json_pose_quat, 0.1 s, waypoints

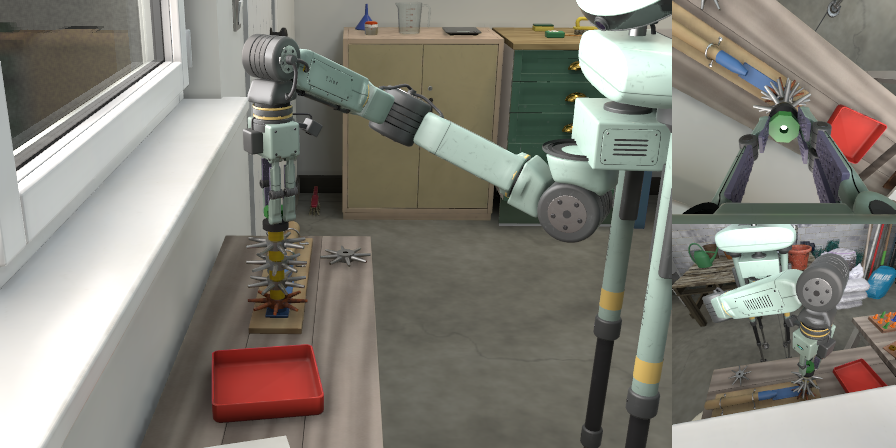R 741 154 204, 0 0 -100, -60 80 0, 34. Base. Camera 521 1411 644, 9 -93 -35, -100 -9 0
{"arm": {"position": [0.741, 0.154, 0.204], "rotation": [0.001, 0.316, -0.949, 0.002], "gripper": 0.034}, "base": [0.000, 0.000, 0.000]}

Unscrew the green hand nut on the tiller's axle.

{"arm": {"position": [0.742, 0.154, 0.203], "rotation": [0.000, 0.312, -0.950, 0.002], "gripper": 0.044}, "base": [0.000, 0.001, 0.000]}
